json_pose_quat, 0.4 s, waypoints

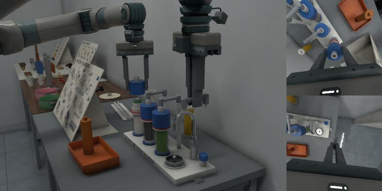R 694 -197 254, 0 0 -100, 30 -95 0, 10. L 596 177 207, 0 1 -100, -99 17 0, 57. Base. Camera 476 -868 468, 13 95 -27, 99 -15 -4
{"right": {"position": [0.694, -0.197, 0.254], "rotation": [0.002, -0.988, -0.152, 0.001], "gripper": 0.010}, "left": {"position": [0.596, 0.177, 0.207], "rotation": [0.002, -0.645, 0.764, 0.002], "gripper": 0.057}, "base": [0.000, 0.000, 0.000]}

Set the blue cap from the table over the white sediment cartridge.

{"right": {"gripper": 0.000}, "left": {"position": [0.596, 0.176, 0.200], "rotation": [0.000, -0.647, 0.763, 0.000], "gripper": 0.047}}
